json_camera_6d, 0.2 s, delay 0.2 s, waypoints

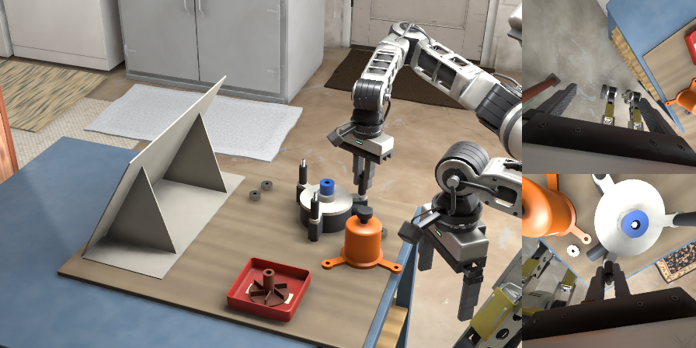R 223 15 1606, 1 85 53, -72 -36 60, 16. L 278 170 1109, 1 85 52, -31 -50 81, 110. Base. Camera 963, -1 -85 -52
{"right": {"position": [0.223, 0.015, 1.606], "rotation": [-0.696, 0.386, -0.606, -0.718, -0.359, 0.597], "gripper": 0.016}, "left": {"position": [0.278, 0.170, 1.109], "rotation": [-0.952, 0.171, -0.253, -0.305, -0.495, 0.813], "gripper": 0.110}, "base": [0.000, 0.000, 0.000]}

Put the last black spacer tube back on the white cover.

{"right": {"position": [0.223, 0.020, 1.609], "rotation": [-0.696, 0.384, -0.607, -0.718, -0.359, 0.597], "gripper": 0.000}, "left": {"position": [0.279, 0.170, 1.108], "rotation": [-0.952, 0.171, -0.253, -0.305, -0.495, 0.813], "gripper": 0.110}, "base": [0.000, 0.000, -0.001]}
